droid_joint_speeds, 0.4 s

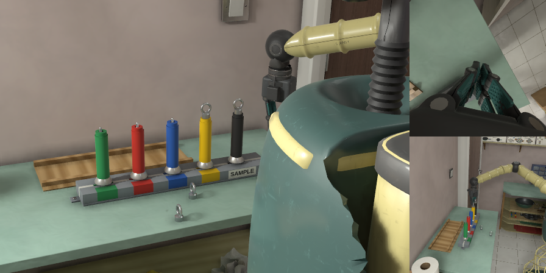R joints 115 44 55 90 108 74 90, 824 -298 93, 0 0 -100, -78 -63 0, 5. Torso joints 553. Base. Camera -543 507 709, 85 -37 -38, -39 -92 2

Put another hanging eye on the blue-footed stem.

[-0.01, -0.25, 0.25, -0.16, 0.08, 0.21, -1.56, 1.00, 0.000, 0.000, 0.000, 0.000]
